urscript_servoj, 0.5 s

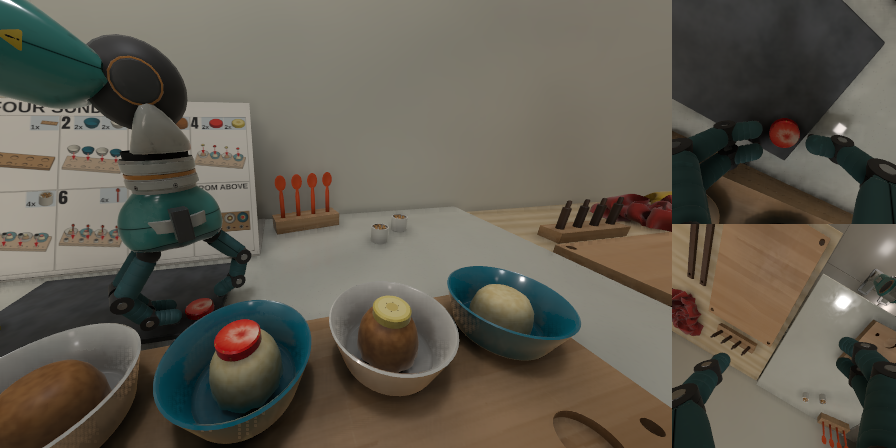R joints 62 135 -38 114 -62 89 70, 272 -503 346, 20 -17 -97, -47 85 -25, 112, tips 0 -65 145, 12 64 147, -12 63 147. L joints 92 43 -91 92 -87 71 7, 466 89 18, -1 -1 -100, 50 -87 1, 39, tips 0 29 130, 12 -28 131, -12 -27 131. Torso joints 487. Base. Head -13 22. Camera 199 -21 221, 90 -21 -37, -23 -97 0
servoj([1.0826, 2.3532, -0.6626, 1.9882, -1.0807, 1.5598, 1.2279]) # right
rq_move(28) # right
set_thumb([0.000, -0.065, 0.145]) # right
set_index([0.012, 0.064, 0.147]) # right
set_middle([-0.012, 0.063, 0.147]) # right
servoj([1.6055, 0.7454, -1.5796, 1.6025, -1.5204, 1.2453, 0.1251]) # left
rq_move(176) # left
set_thumb([0.000, 0.029, 0.130]) # left
set_index([0.012, -0.028, 0.131]) # left
set_middle([-0.012, -0.027, 0.131]) # left
set_torso([0.487])
set_base([0.000, 0.000, 0.0000])
set_head([-0.2305, 0.3841])

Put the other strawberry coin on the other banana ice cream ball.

rq_move(27) # right
set_middle([-0.012, 0.064, 0.147]) # right
servoj([1.5902, 0.7369, -1.5871, 1.5951, -1.5366, 1.2306, 0.1270]) # left
rq_move(194) # left
set_thumb([0.000, 0.024, 0.130]) # left
set_index([0.012, -0.023, 0.131]) # left
set_middle([-0.012, -0.022, 0.131]) # left
set_head([-0.2287, 0.3841])
